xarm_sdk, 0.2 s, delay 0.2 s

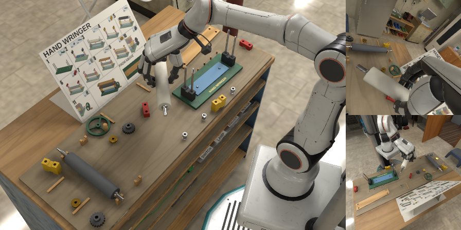R 541 -98 223, 1 1 -100, 91 42 1, 37, tips 21 37 176, 33 95 178, 9 95 178, -14 60 79, -31 60 72. Camera 212 754 1172, 20 -59 -78, -94 -33 1
arm.set_servo_cartesian([541.4, -98.3, 222.5, 179.3, -0.1, 114.7])
arm.set_gripper_position(232)
arm.move_thumb(21.5, 36.9, 176.3)
arm.move_index(33.4, 95.3, 178.1)
arm.move_middle(9.0, 95.4, 178.1)
arm.move_ring(-14.0, 60.1, 79.2)
arm.move_little(-31.3, 59.7, 72.0)

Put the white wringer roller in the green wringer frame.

arm.set_servo_cartesian([505.7, -180.2, 263.9, 180.0, 0.1, 98.7])
arm.set_gripper_position(139)
arm.move_thumb(24.6, 69.3, 166.0)
arm.move_index(30.9, 77.0, 173.0)
arm.move_middle(7.9, 79.0, 171.0)
arm.move_ring(-14.2, 60.5, 79.0)
arm.move_little(-30.8, 59.7, 71.8)
